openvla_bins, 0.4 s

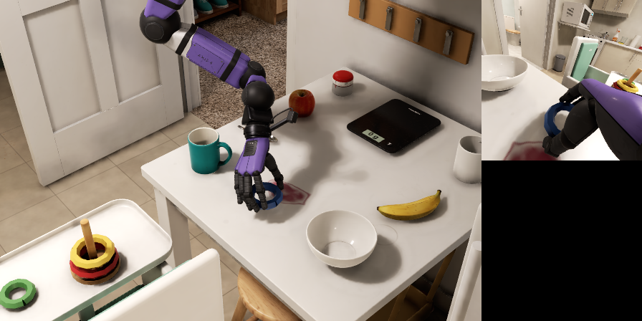R 67 81 1437, 36 88 32, -51 47 -72, 76, tips 17 0 122, 21 87 123, 4 96 123, -13 94 119, -28 102 98. Base. Camera 1001, -3 -79 -62

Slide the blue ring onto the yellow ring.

128 122 122 128 128 128 169 128 128 128 128 128 128 128 128 128 128 128 128 128 128 128 128 128 128
